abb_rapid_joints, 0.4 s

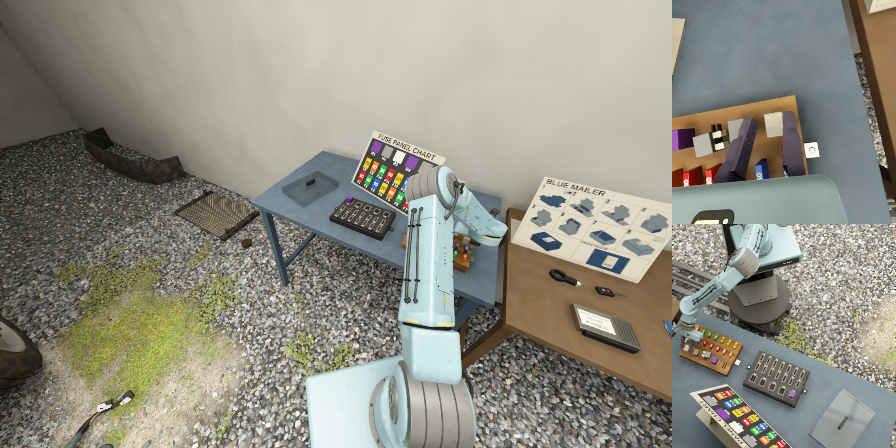R joints 17 60 -49 100 -47 -44 -89, 515 -484 81, 52 -46 -72, -66 -75 0, 32. Torso joints 540. Base. Head -12 43. Camera 21 168 713, 72 -15 -68, -20 -98 0
MoveAbsJ [17.1,59.6,-48.7,100.0,-46.8,-43.7,-89.1], vmax, fine, tool0;
g_MoveTo 31.7;
Set_torso [540.0];
Set_base [0.0,0.0,0.0];
Set_head [-11.5,42.9];

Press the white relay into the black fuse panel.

MoveAbsJ [17.1,60.3,-48.5,100.1,-45.5,-43.9,-89.7], vmax, fine, tool0;
Set_base [-0.1,-0.1,0.0];
Set_head [-11.3,42.9];
